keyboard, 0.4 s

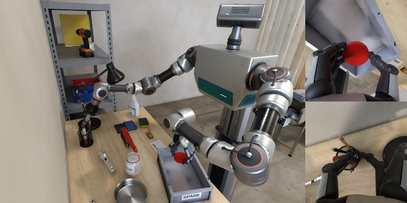R -414 624 958, -49 84 -23, -27 11 96, 17, tips 0 -19 145, 23 100 132, 0 16 147, -23 102 129. L 159 649 707, 1 100 0, -82 1 58, 61, tips 0 39 145, 23 -31 146, 0 -40 147, -23 -34 147. Base. Camera 757, 1 43 90, 100 -3 0

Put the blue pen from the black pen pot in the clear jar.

R> x14 thumb 0 6 0 middle 0 -7 0 L> f44 x14 thumb 0 6 1 index 0 -3 1 middle 0 -3 0 ring 0 -2 0
